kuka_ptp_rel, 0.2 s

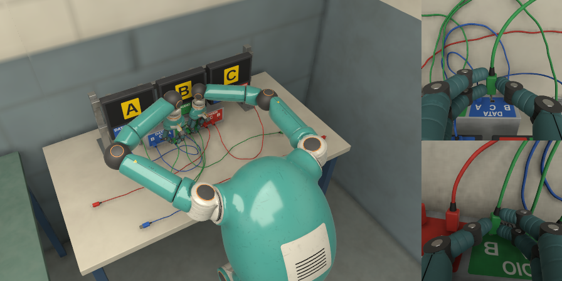R joints 118 34 -76 65 90 -86 -48, 626 -11 867, 10 4 -99, -25 97 1, 6, tips 0 -8 143, 12 17 145, -12 13 147. L joints 125 71 -71 110 104 -96 -22, 484 161 989, 11 1 -99, 2 100 1, 7, tips 0 12 145, 12 -12 146, -12 -12 146. Torso joints 372. Base. Camera -580 544 2087, 63 -33 -70, -48 -88 -2

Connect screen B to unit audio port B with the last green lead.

R: PTP_REL {A1 -0.09, A2 -1.07, A3 0.07, A4 -3.22, A5 -0.10, A6 0.11, A7 -2.22}
R: GRIP(0.0)
R: SET_thumb({thumb_x 0.0, thumb_y 0.5, thumb_z -1.4})
R: SET_index({index_x 0.0, index_y -1.2, index_z -1.2})
R: SET_middle({middle_x 0.0, middle_y -1.0, middle_z -1.1})
L: PTP_REL {A1 -0.04, A2 -0.08, A3 -0.04, A4 -0.18, A5 -0.05, A6 0.01, A7 -0.12}
L: GRIP(0.0)
